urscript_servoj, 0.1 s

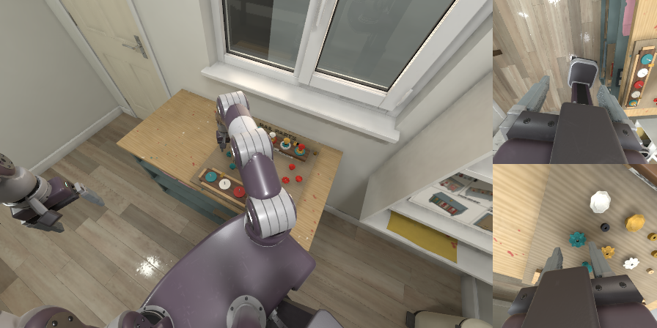R joints 24 66 13 65 0 36 11, 512 -391 87, 0 1 -100, -58 -81 0, 52. L joints -2 13 3 110 0 55 2, 415 176 395, 0 0 -100, 0 -100 0, 94. Torso joints 805. Base. Head -43 57. Camera -6 -48 887, 40 -37 -84, -68 -73 0
servoj([0.4229, 1.1436, 0.2338, 1.1385, 0.0085, 0.6252, 0.1914]) # right
rq_move(113) # right
servoj([-0.0326, 0.2263, 0.0460, 1.9122, 0.0000, 0.9573, 0.0325]) # left
rq_move(0) # left
set_torso([0.805])
set_base([0.000, 0.000, 0.0000])
set_head([-0.7452, 1.0006])

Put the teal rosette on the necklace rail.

servoj([0.4351, 1.1887, 0.2336, 1.1071, 0.0093, 0.6130, 0.2221]) # right
